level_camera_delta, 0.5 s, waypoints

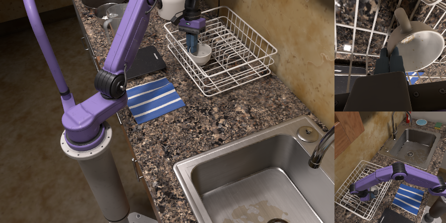R 40 799 1069, -3 96 -28, 80 -14 -58, 6. Camera 876, -5 73 68, 100 7 0

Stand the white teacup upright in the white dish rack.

R500500500500500500527
